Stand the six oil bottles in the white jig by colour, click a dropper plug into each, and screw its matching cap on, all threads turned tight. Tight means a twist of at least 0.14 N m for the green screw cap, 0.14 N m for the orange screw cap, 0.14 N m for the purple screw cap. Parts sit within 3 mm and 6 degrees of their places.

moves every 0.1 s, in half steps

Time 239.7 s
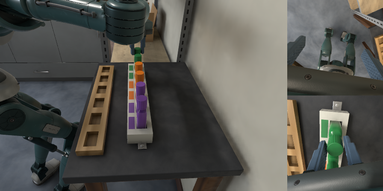C538 R494580424501600499593500537037e488529349 L393501499499600500582500443110e320459489

R500500500500498500500
hold
hold
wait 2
R502470500500500500540
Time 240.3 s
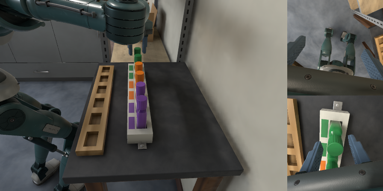C538 R494580424501600499593500538051e488529349 L393501499499600500582500443110e320459489

R498438500500496500540
R485420496500484500540
R469416492500468500540
R446432488498460500539
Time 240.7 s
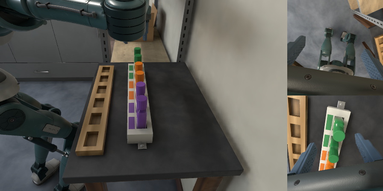C538 R491565423501600499587500549080e489526350 L393501499499600500582500443110e320459489

R423450483498456500500
R408468479500456500500
R408482479500460500500
R423492483500470500500
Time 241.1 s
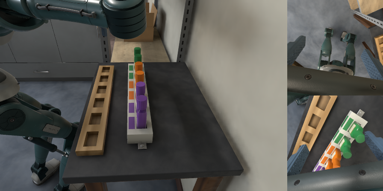C538 R472556419502600499567499574110e489525350 L393501499499600500582500443110e320459489

R446498488500484502500
R471500494498494502500
R490502497
R498502500
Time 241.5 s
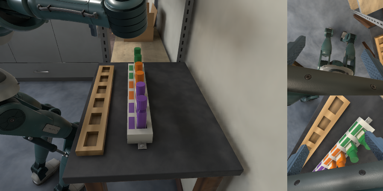C538 R465556417501600499561500579110e489525351 L393501499499600500582500443110e320459489

hold
hold
hold
hold
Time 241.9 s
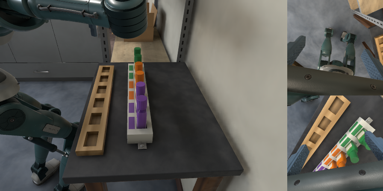C538 R465556417501600499561500579110e489525351 L393501499499600500582500443110e320459489

hold
hold
hold
hold
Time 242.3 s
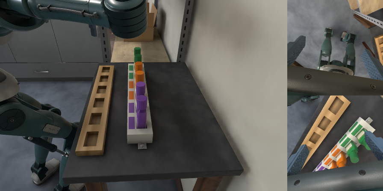C538 R465556417501600499561500579110e489525351 L393501499499600500582500443110e320459489

done
